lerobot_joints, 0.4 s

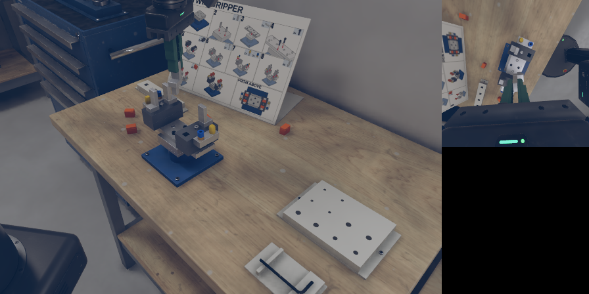R joints 21 29 84 0 67 81, 484 -231 1064, 1 0 -100, -98 20 0, 9. Torso joints 494. Base. Camera -166 -437 1386, 77 13 -63, 16 -99 -1
{"j1.pos": 20.9, "j2.pos": 28.9, "j3.pos": 84.0, "j4.pos": 0.3, "j5.pos": 66.9, "j6.pos": 80.8, "grip.pos": 8, "t1.pos": 493.7, "forward.pos": 0.0, "left.pos": 0.0, "turn_left.pos": 0.0}

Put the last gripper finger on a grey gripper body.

{"j1.pos": 26.9, "j2.pos": 30.3, "j3.pos": 91.8, "j4.pos": 0.0, "j5.pos": 57.7, "j6.pos": 98.5, "grip.pos": 0, "t1.pos": 493.7, "forward.pos": 0.0, "left.pos": 0.0, "turn_left.pos": 0.0}
